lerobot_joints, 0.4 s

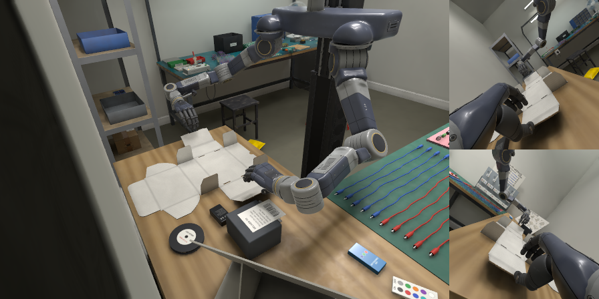R joints 59 59 -77 53 127 -93 -100, 482 -254 78, 0 54 -84, 1 84 54, 36, tips 15 21 124, 21 73 125, 4 73 125, -12 73 122, -28 75 109. L joints 55 52 -56 52 109 -102 -96, 483 256 77, 0 -54 -84, -1 84 -54, 36, tips 15 -21 124, 21 -72 126, 4 -73 125, -12 -73 122, -27 -75 109. Torso joints 542. Base. Camera 880 787 637, -39 -75 -54, -86 51 -7
{"right_j1.pos": 59.2, "right_j2.pos": 59.3, "right_j3.pos": -76.5, "right_j4.pos": 52.9, "right_j5.pos": 126.9, "right_j6.pos": -93.4, "right_j7.pos": -100.2, "right_grip.pos": 38, "right_thumb_x.pos": 14.9, "right_thumb_y.pos": 21.4, "right_thumb_z.pos": 124.4, "right_index_x.pos": 21.0, "right_index_y.pos": 72.6, "right_index_z.pos": 125.1, "right_middle_x.pos": 4.0, "right_middle_y.pos": 72.9, "right_middle_z.pos": 124.9, "right_ring_x.pos": -12.4, "right_ring_y.pos": 73.1, "right_ring_z.pos": 121.8, "right_little_x.pos": -27.6, "right_little_y.pos": 75.2, "right_little_z.pos": 109.5, "left_j1.pos": 54.6, "left_j2.pos": 51.6, "left_j3.pos": -56.1, "left_j4.pos": 52.2, "left_j5.pos": 109.5, "left_j6.pos": -101.6, "left_j7.pos": -96.5, "left_grip.pos": 38, "left_thumb_x.pos": 15.0, "left_thumb_y.pos": -21.1, "left_thumb_z.pos": 124.1, "left_index_x.pos": 21.0, "left_index_y.pos": -72.4, "left_index_z.pos": 125.6, "left_middle_x.pos": 4.1, "left_middle_y.pos": -72.7, "left_middle_z.pos": 125.1, "left_ring_x.pos": -12.4, "left_ring_y.pos": -73.0, "left_ring_z.pos": 121.7, "left_little_x.pos": -27.5, "left_little_y.pos": -75.2, "left_little_z.pos": 109.4, "t1.pos": 541.9, "forward.pos": 0.0, "left.pos": 0.0, "turn_left.pos": 0.0}

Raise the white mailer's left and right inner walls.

{"right_j1.pos": 51.7, "right_j2.pos": 59.4, "right_j3.pos": -74.8, "right_j4.pos": 35.7, "right_j5.pos": 127.7, "right_j6.pos": -103.2, "right_j7.pos": -112.0, "right_grip.pos": 38, "right_thumb_x.pos": 14.9, "right_thumb_y.pos": 21.5, "right_thumb_z.pos": 124.5, "right_index_x.pos": 21.0, "right_index_y.pos": 72.7, "right_index_z.pos": 124.9, "right_middle_x.pos": 4.0, "right_middle_y.pos": 72.6, "right_middle_z.pos": 124.9, "right_ring_x.pos": -12.5, "right_ring_y.pos": 72.9, "right_ring_z.pos": 121.8, "right_little_x.pos": -27.5, "right_little_y.pos": 75.1, "right_little_z.pos": 109.4, "left_j1.pos": 48.7, "left_j2.pos": 54.5, "left_j3.pos": -55.3, "left_j4.pos": 35.3, "left_j5.pos": 110.4, "left_j6.pos": -108.3, "left_j7.pos": -109.2, "left_grip.pos": 38, "left_thumb_x.pos": 14.8, "left_thumb_y.pos": -21.0, "left_thumb_z.pos": 124.0, "left_index_x.pos": 20.9, "left_index_y.pos": -72.9, "left_index_z.pos": 125.3, "left_middle_x.pos": 4.1, "left_middle_y.pos": -72.7, "left_middle_z.pos": 125.2, "left_ring_x.pos": -12.4, "left_ring_y.pos": -73.2, "left_ring_z.pos": 121.7, "left_little_x.pos": -27.4, "left_little_y.pos": -75.1, "left_little_z.pos": 109.4, "t1.pos": 542.0, "forward.pos": -0.1, "left.pos": 0.1, "turn_left.pos": 0.0}
